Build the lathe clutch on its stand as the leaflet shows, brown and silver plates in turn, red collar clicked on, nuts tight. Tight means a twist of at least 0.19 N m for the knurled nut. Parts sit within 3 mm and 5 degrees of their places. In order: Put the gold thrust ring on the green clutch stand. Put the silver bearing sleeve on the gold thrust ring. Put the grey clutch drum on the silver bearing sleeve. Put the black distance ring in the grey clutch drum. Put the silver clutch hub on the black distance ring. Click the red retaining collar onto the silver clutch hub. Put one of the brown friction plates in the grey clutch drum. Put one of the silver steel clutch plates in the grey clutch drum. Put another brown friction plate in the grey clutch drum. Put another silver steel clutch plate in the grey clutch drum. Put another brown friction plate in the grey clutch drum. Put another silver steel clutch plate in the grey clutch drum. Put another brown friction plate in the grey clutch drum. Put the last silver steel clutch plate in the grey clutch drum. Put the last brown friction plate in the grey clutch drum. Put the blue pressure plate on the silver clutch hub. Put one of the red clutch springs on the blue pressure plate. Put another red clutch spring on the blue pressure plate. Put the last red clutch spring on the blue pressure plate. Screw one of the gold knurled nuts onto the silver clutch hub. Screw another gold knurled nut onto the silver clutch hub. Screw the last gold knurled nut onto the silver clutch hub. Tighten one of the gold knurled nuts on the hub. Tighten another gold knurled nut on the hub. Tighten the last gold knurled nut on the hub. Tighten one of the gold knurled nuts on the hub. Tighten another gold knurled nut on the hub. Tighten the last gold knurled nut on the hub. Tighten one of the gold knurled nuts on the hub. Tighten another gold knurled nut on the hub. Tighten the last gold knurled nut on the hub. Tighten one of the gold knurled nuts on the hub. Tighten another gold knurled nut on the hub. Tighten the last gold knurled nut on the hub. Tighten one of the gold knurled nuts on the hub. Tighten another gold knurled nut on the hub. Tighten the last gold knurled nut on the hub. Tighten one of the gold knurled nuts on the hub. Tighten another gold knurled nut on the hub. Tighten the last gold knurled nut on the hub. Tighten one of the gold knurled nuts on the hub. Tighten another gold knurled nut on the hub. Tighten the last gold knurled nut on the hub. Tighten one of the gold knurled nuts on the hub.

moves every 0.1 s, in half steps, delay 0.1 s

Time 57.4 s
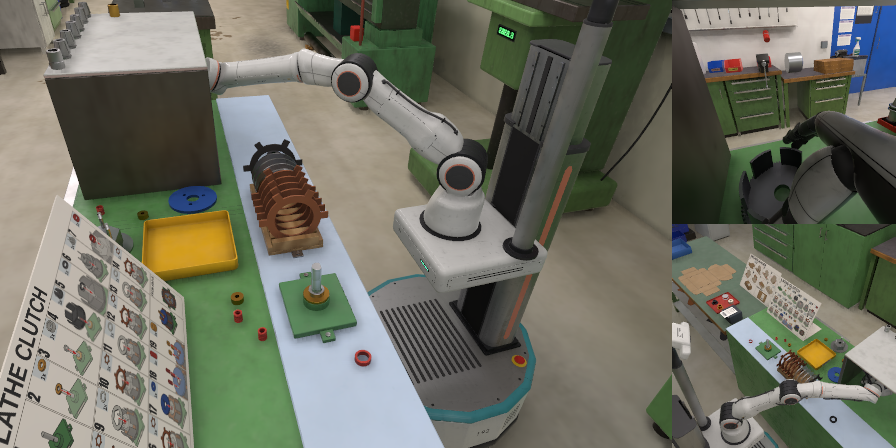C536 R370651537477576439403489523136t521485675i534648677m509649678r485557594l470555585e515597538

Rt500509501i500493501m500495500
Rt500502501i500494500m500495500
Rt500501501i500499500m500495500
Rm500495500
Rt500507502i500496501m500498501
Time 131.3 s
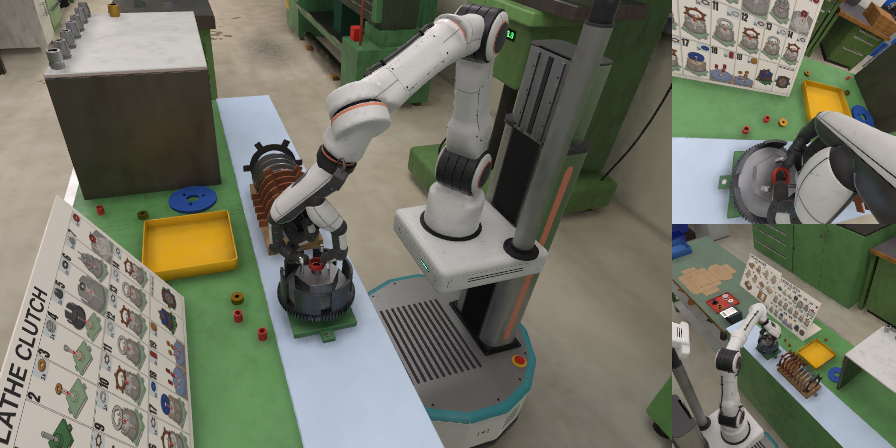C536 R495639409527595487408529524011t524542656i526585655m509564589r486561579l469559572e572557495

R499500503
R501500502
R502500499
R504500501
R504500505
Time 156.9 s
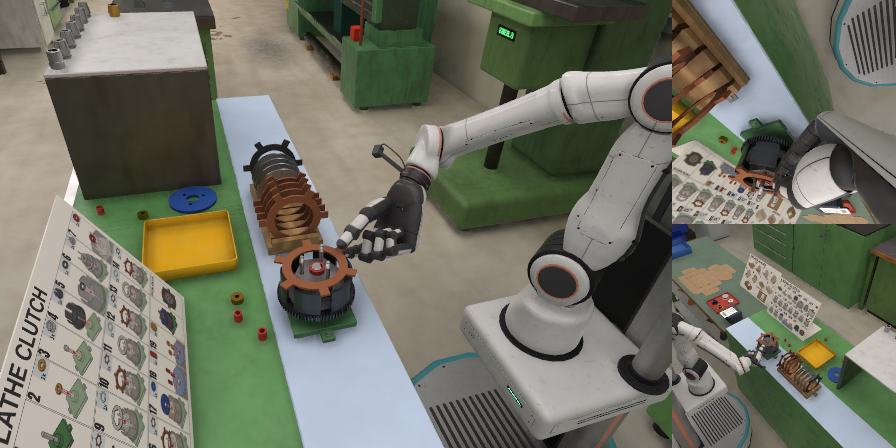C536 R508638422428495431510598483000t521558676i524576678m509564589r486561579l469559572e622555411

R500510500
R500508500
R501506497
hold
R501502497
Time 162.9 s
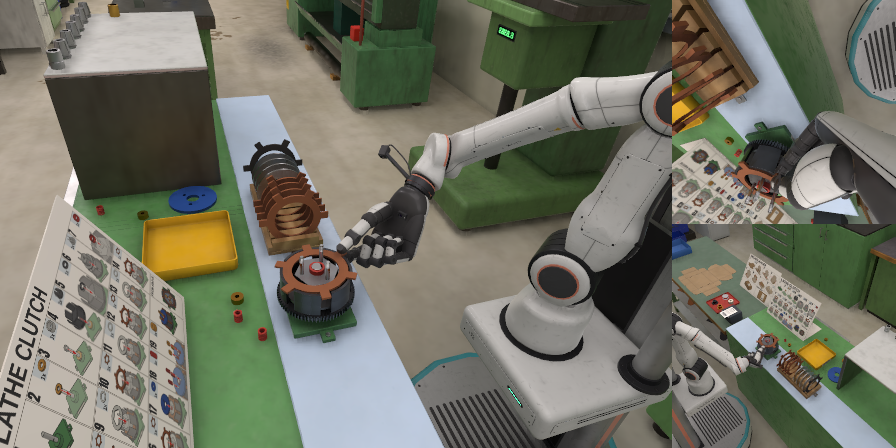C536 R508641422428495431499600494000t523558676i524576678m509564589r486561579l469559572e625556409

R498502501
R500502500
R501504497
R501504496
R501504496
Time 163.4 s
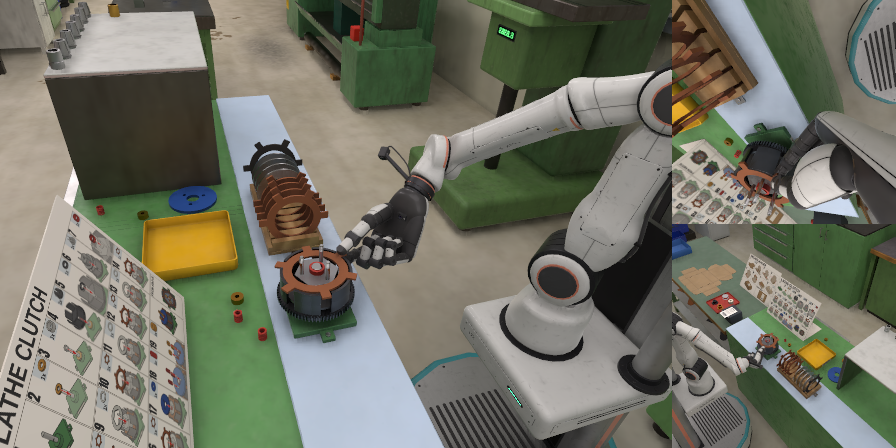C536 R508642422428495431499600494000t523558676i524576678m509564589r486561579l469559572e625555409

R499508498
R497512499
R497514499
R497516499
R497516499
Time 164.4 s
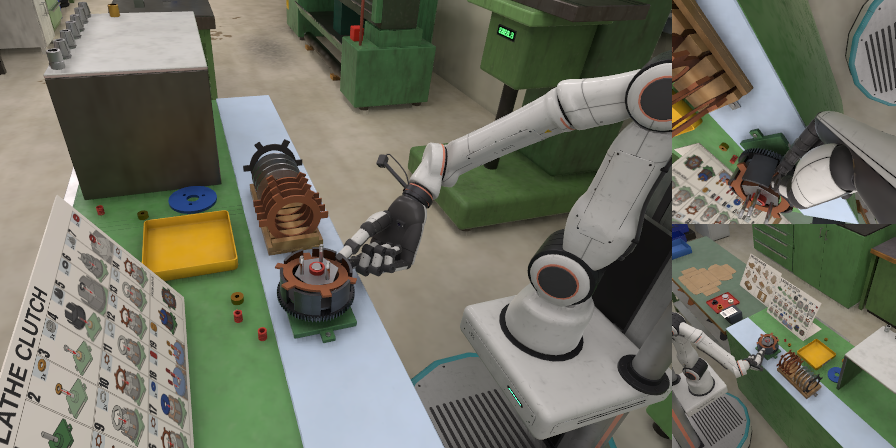C536 R508647422429495430499600494000t523558676i524576678m509564589r486561579l469559572e621555412

hold
hold
R499490496507500495500
R499480496513500494500
R499474496515500495500t505531486i506466483
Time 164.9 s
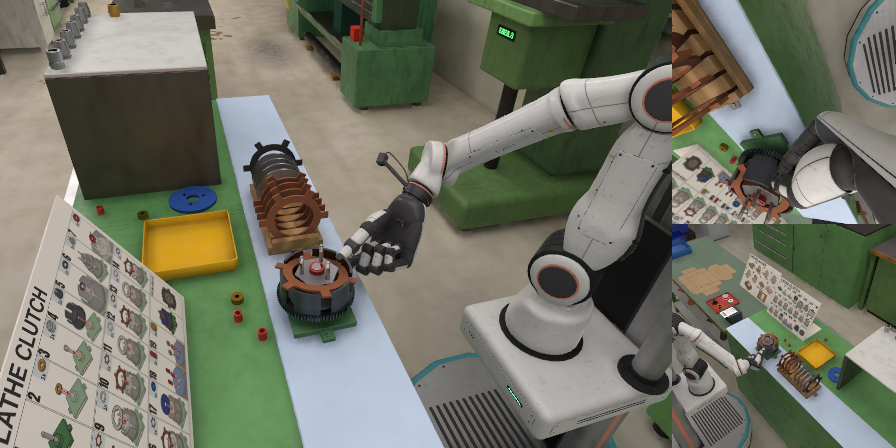C536 R508646422428498430501600497000t523559676i524577678m509564589r486561579l469559572e622555411

R497472497515498495500
R497472497514498493500
R497472497514500493500
R497472497515500495500
R497476497513498495500
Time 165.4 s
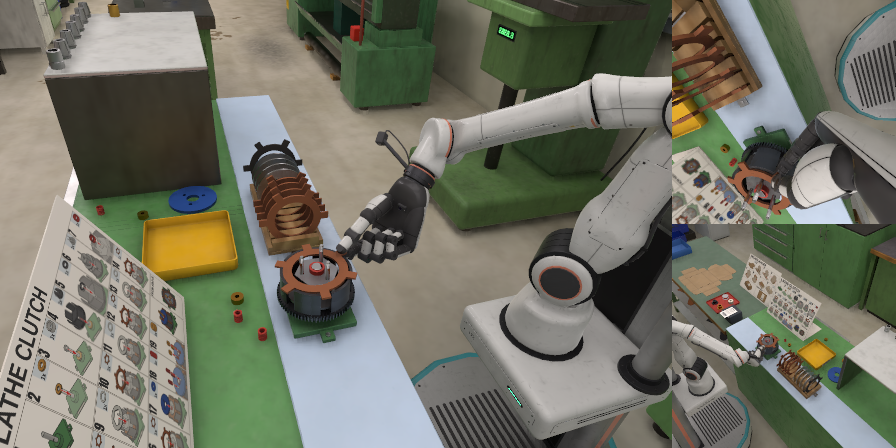C536 R508639421429513431507599511000t523558676i524577678m509564589r486561579l469559572e632557406

R497484499508500497500
hold
hold
hold
R500502500498498505500
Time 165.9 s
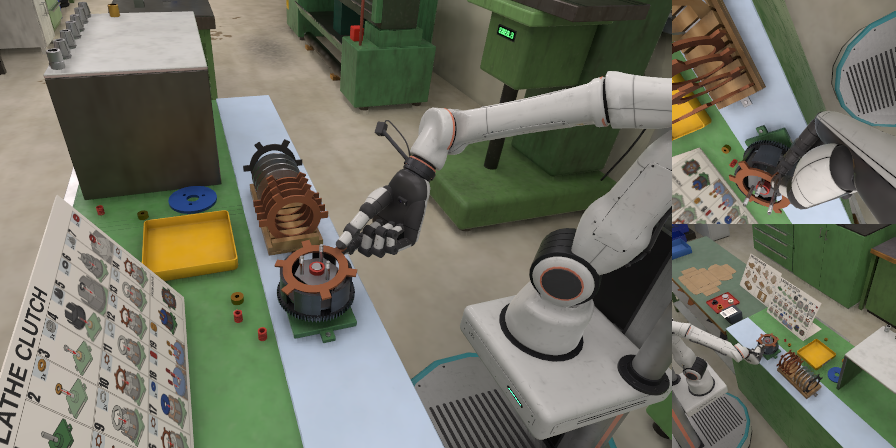C536 R508637421429517431509598516000t523558676i524577678m509564589r486561579l469559572e635558404

R501502502495498510500
R501504502493498511500
R501502502493500509500
R501500502496500506500
R501500502499500503500
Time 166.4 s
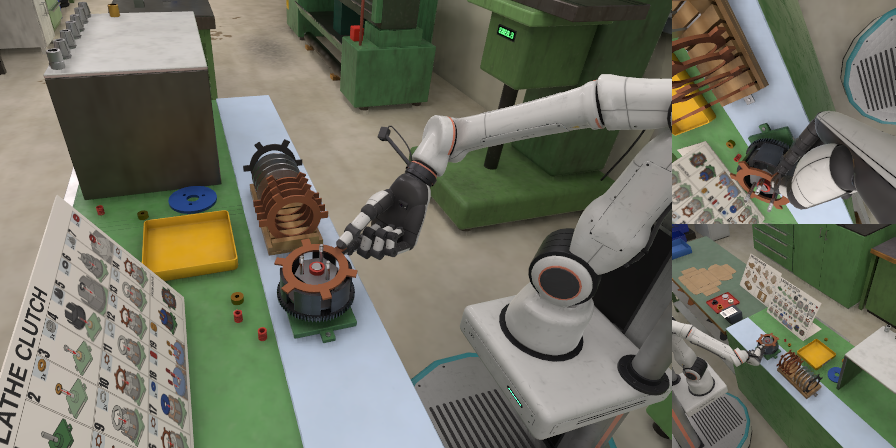C536 R508637422429509430501599511000t523558676i524577678m509564589r486561579l469559572e633557404

hold
hold
hold
R502502499
R502504499498502501500
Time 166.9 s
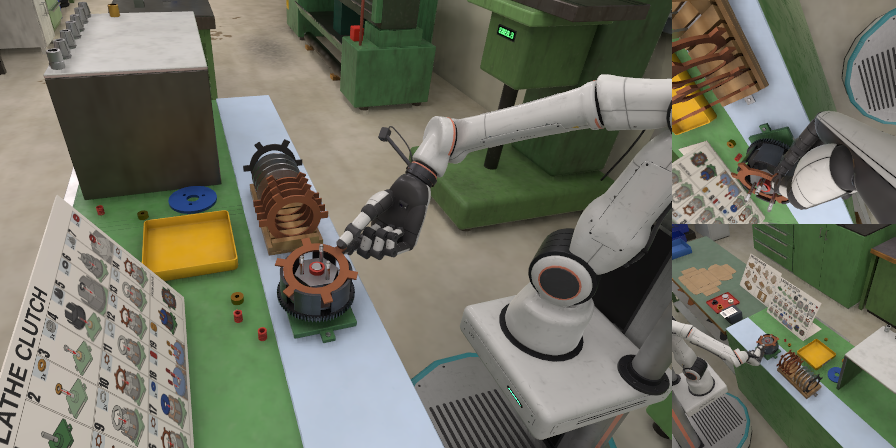C536 R508637422429508430501599511000t523558676i524576678m509564589r486561579l469559572e633557404

R502506499
R500508500
R500508500
R500506500
R502504499
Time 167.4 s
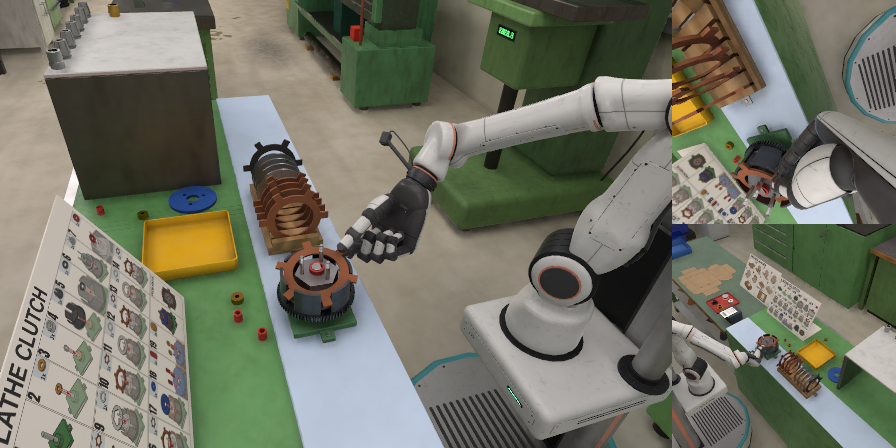C536 R508640422429508430501599510000t523558676i524576678m509564589r486561579l469559572e632557405

R502502499
R499502498
R497502499
R496502501
R497502503
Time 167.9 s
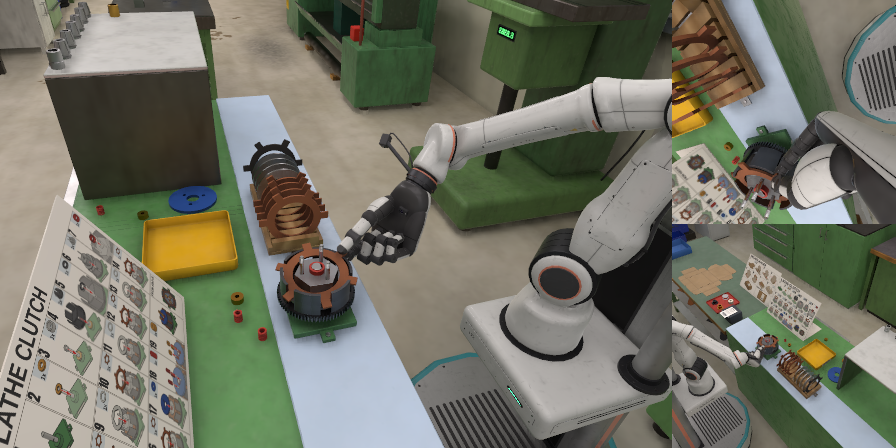C536 R508641421429508430501599510000t523558676i524576678m509564589r486561579l469559572e632557405

R499502503
R501502504
R503502501
R504502499
R503502497
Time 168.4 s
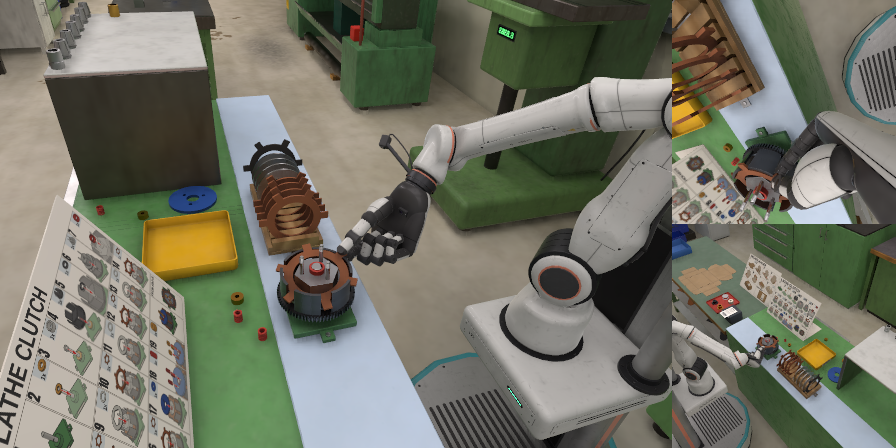C536 R508641422429508430501599510000t523558676i524576678m509564589r486561579l469559572e631557405

R501504497
R499508498
R498512501
R498512501
R500514500
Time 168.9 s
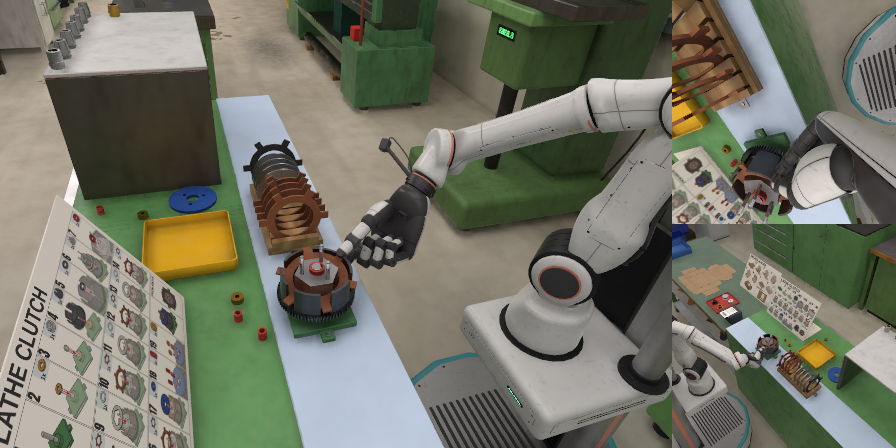C536 R508643422429508430501599510000t523557676i524576678m509564589r486561579l469559572e631557406

R500514500
R499514498
R499508498
hold
hold
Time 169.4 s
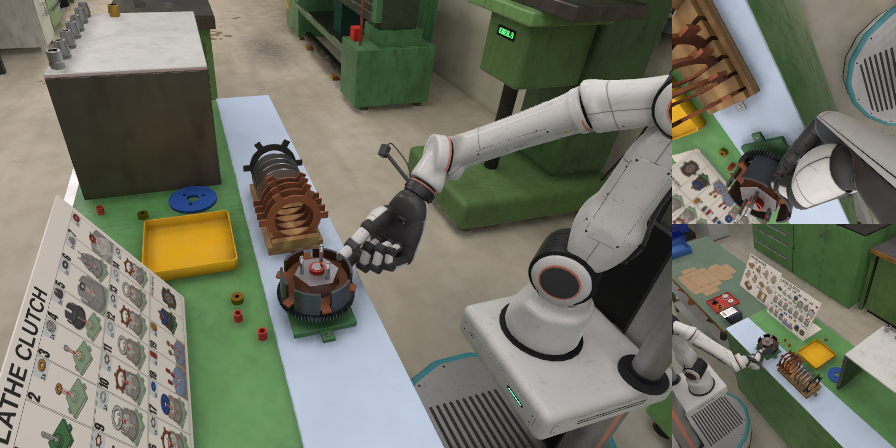C536 R508646422428507430501600510000t523557676i524576678m509564589r486561579l469559572e629556407

R502502499t502517494i503482493
R503502501t499500500i500499500
R506500504t500499500i500501500
R508498510t499499500i499501500
R511498513t500498499i500501499
R513496514t500501499i500498499
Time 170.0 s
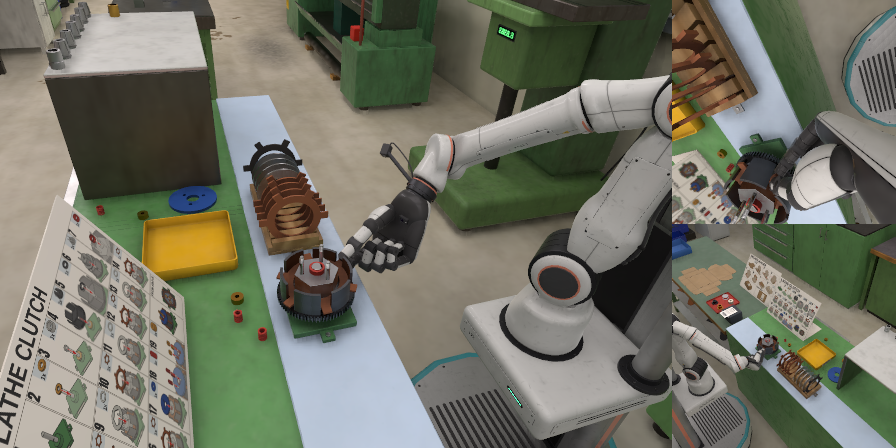C536 R510647423429508430501599510000t523555677i524579679m509564589r486561579l469559572e629556407

R516494516t500495500i500504499m500499502r500499501l500499501
R514492516t499495501i499505500m500498507r500498506l501498505
R508494510m500499505r500498505l501498504
Rt499498500m500499509r500498509l501498508
R500500500t499499500i499500500m500500506r500500506l500499505
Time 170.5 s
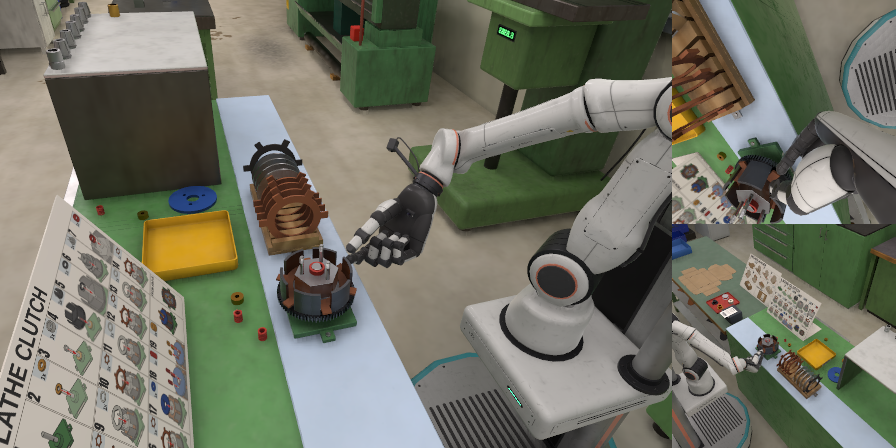C536 R513645427428508431501599510001t523550677i523584678m509563595r486559585l469557576e629556405

Rt499499500m500501506r499500505l500500504
R501498502m500500503r500500503l501500502
R504494505502498499500m499500503r500500503l501500502
R506486511504498499500m499500503r500499502l501500502
R501470521511494496500m500500503r500499502l500500502
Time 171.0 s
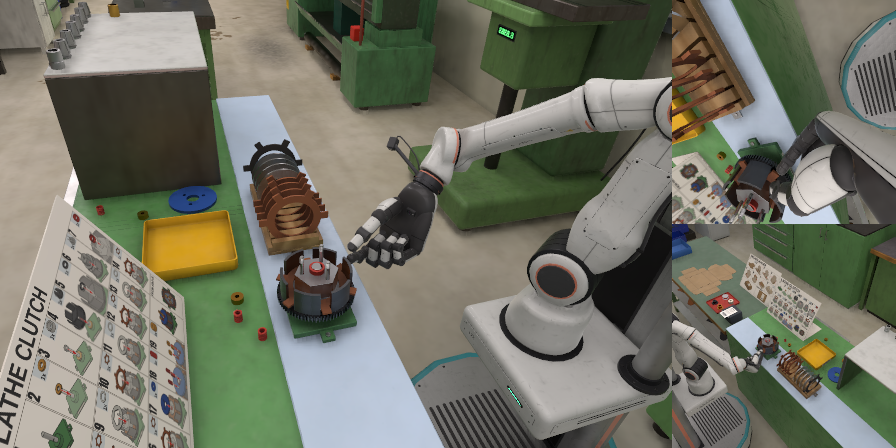C536 R514645428429508430501599511002t522549677i522583678m509562603r486558592l470556583e629556405

R495456529521488493500l500499502
R485440537531482491500
R475428543541478490500
R467422545547476488500l501500500
R462426543548476486500
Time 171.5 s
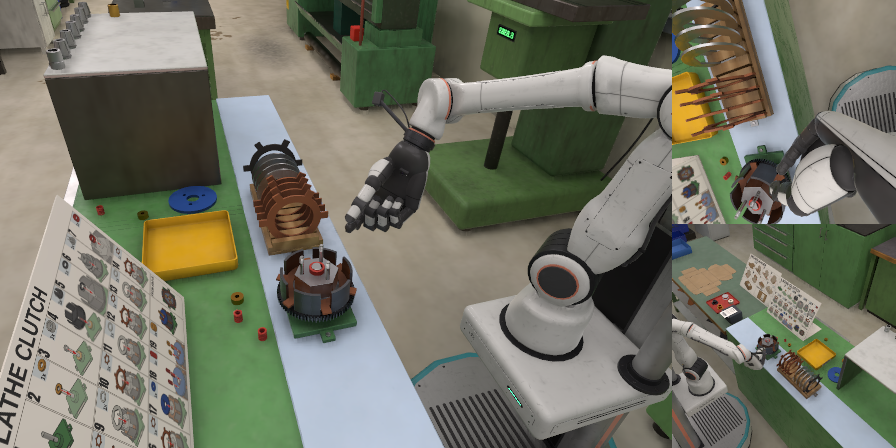C536 R511631437441534427505592539002t522549677i522583678m509562605r486557594l469555585e630557405

R460430543549476487500
R458436544549476489500
R452446546551476489500
R449460547550478487500
R445474549549478487500
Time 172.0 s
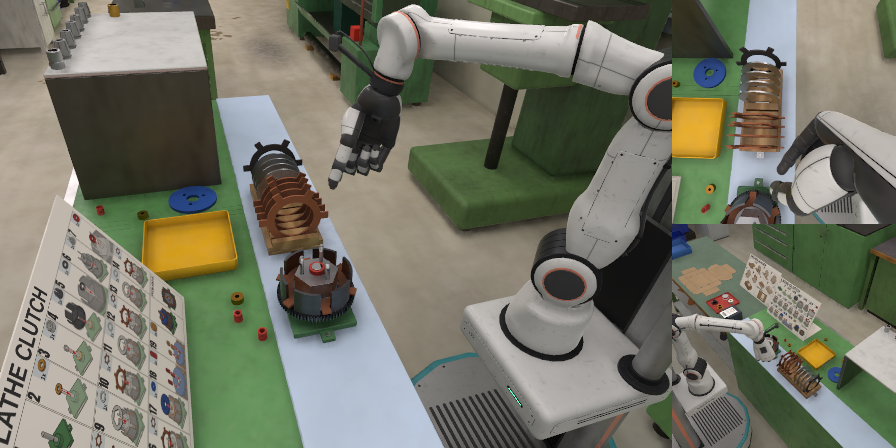C536 R502616451464573442503563577002t522549677i522583678m509562605r486557594l470555585e622555414

R442486552549476489500
R440498553549476489500
R439504555549476489500
R437512556551476489500
R437518556551478489500
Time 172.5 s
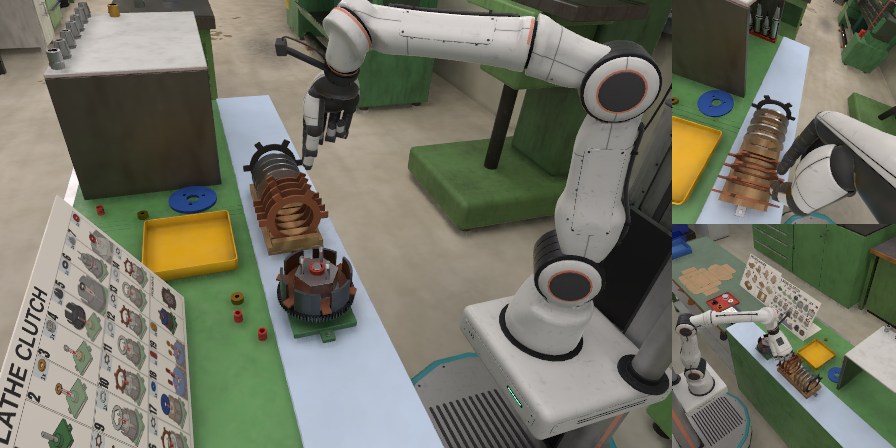C536 R487615468484596476488522597002t522549677i522583678m509562605r486557594l470555585e605555420

R441524550547478490500
R448530546542480492500
R460534537532484495500
R475534526522490497500
R489528512513496500500
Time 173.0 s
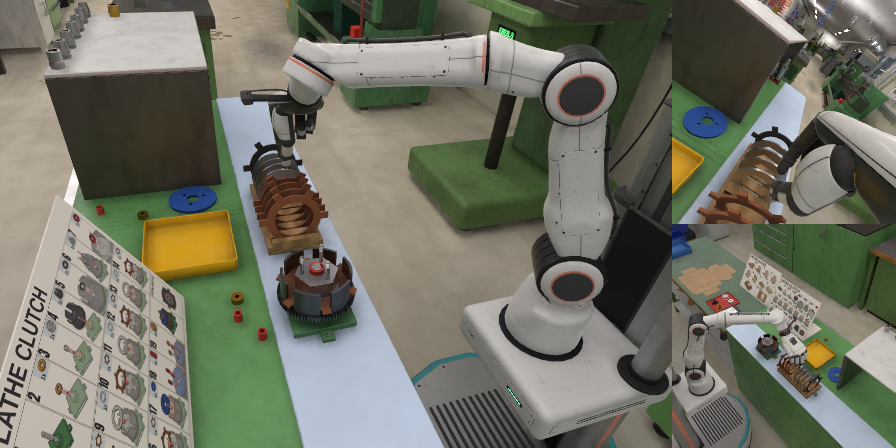C536 R474623482496599510472489595002t522549677i522583678m509562605r486557594l470555585e592558423

R495520504
R501510502
hold
hold
hold
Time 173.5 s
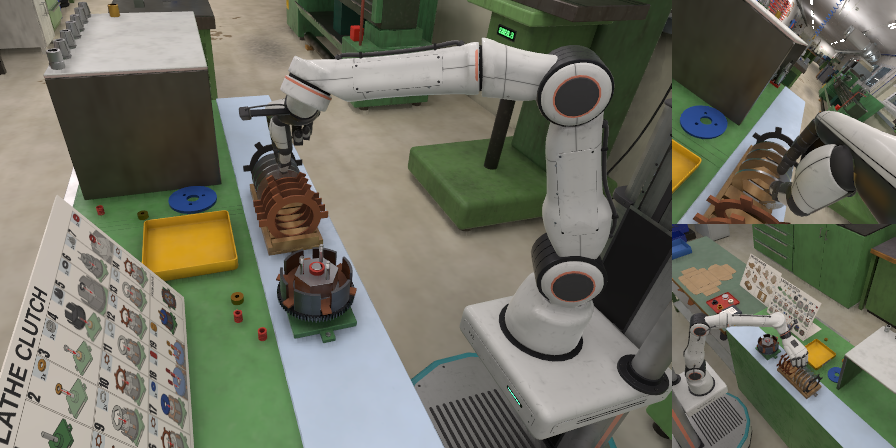C536 R473627484495599514471485595002t522549677i522583678m509562605r486557594l470555585e590558423

R500506500t500499500i500501500
R500512500
R501518502
R501518502
R503516501
R503512501
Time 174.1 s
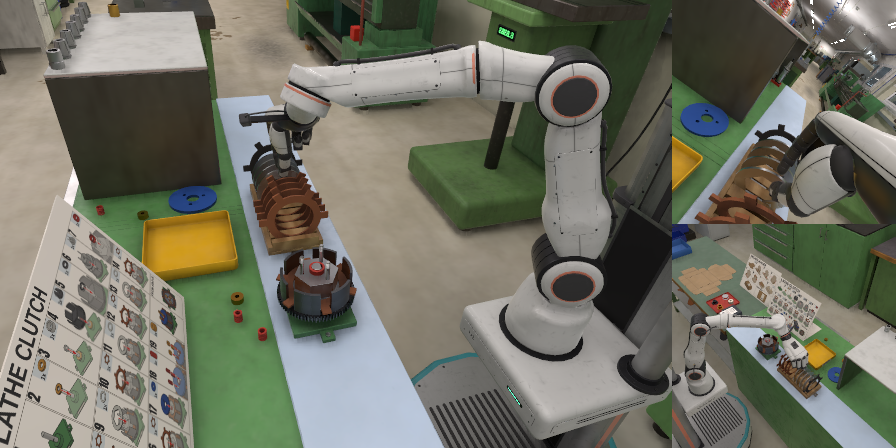C536 R472630484495599514471485595003t522548677i523584678m509562605r486557594l470555585e590558423

R501506502
R501504502t500503500i500499501
R501500504t500505500i500497501
R501498504i500495500
R501498502t500505500i501493500
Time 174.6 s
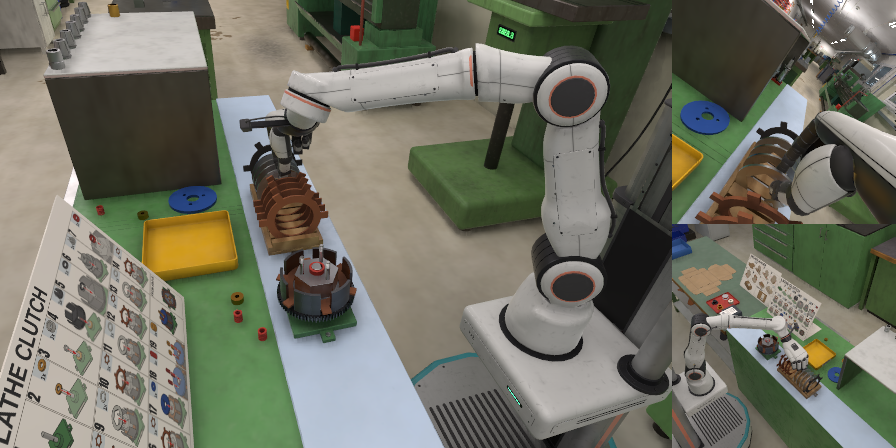C536 R472633485495599514471485595001t522551677i522583679m509562605r486557594l470555585e589559423

Rt500505500i501494500
Rt500505500i501494500
Rt500505498i501492497
Rt501518493i503479492m500499496r500501496l500501497
Rt503531486i506468485r500500496l501500496
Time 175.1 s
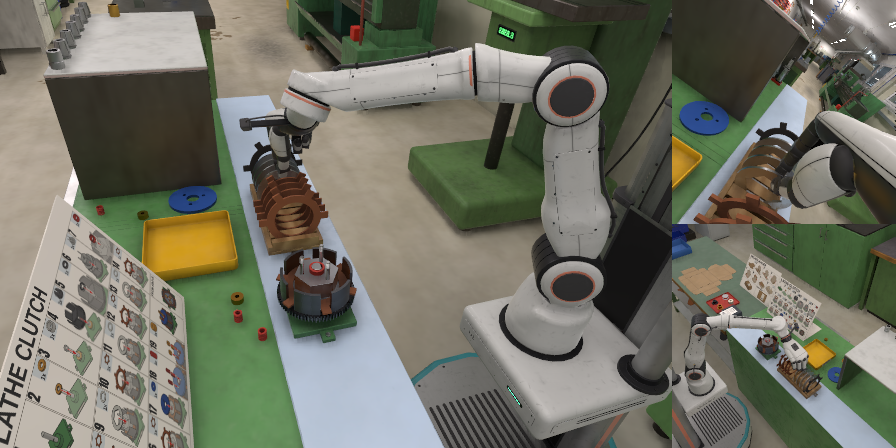C536 R472633485495599514471485595000t522555677i523577679m509562605r486557594l470555585e589559423

R502496499t504535484i507466483m500500495r500500496l501501496
R502490499i507465483m500500495r500500496l501501496
R502482499t504534485r500500496
R502470499m500500496r500501496l500501497
R502458499m500500496r500501496l500501497
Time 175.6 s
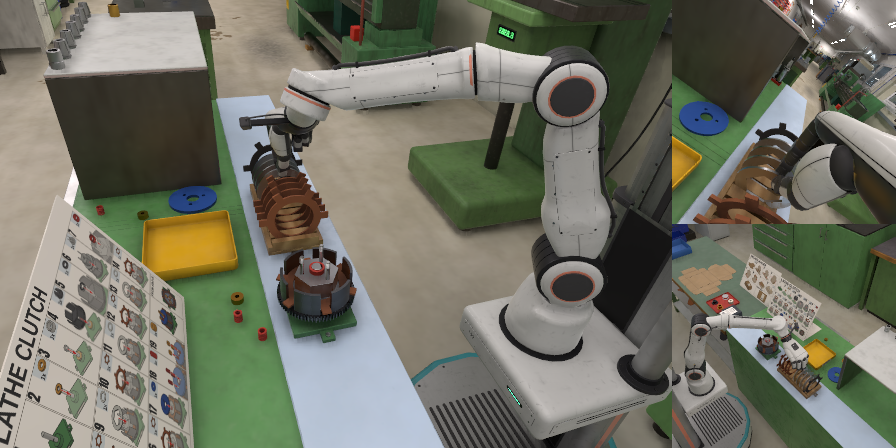C536 R472631485495599514471485595000t522557676i523575678m509562598r486557587l470557579e589559423

R502436499
R502420499m500500496r499501496l500501497
R502406499
R502398499499500498500m500501496r499501497l500501497
R506402494493502498500
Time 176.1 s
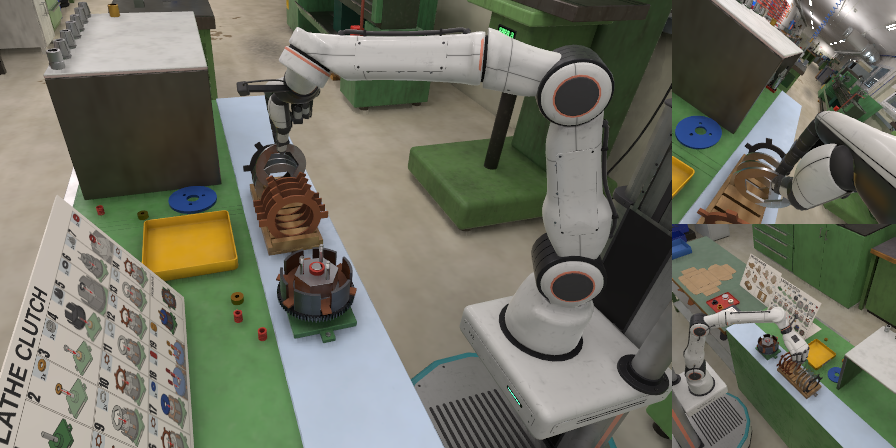C536 R472613485495599514471485595000t522557676i523575678m509562592r486559582l469559574e590558423

R513416483486508496500m500502498r500502498
R524436471477514495500
R530458458466520495500
R537478449458524494500
R541490441449526494500
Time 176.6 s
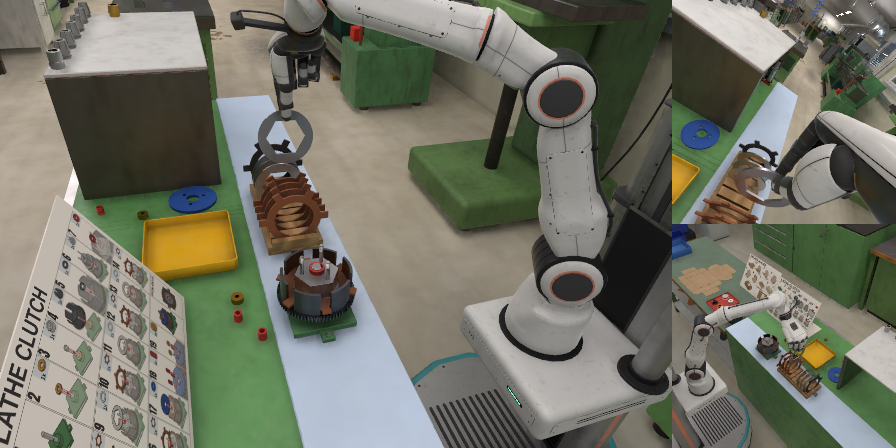C536 R477593478498600497480502598000t522557676i523575678m509564589r486560579l469559572e585560425

R543502441447528495500
R545514440446528496500
R543526441447528499500
R542534439448530501500
R542540439449530505500
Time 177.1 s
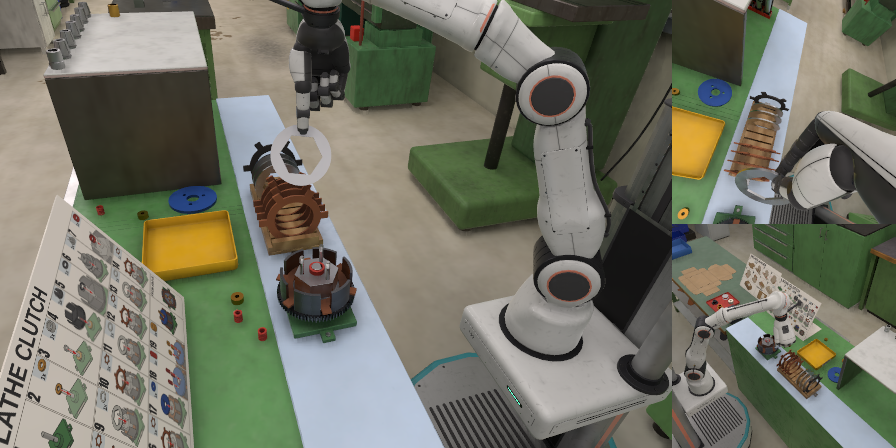C536 R488595459492588452505548588000t521557676i523575678m509564589r486560579l469559572e587560427

R542544439449530507500
R541546441453530510500
R539550440454530514500
R539554440457530515500
R539556440457532515500
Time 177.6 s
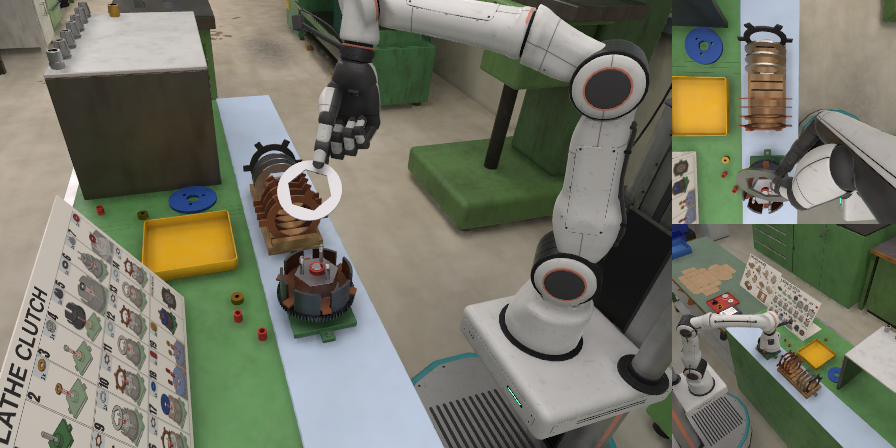C536 R496605440467556424518583553000t521557676i523575678m509564589r486560579l469559572e606555422

R538556438457534515500
R536558439458536513500
R534560444460534507500
R528560452465528502500
R520560466474520498500
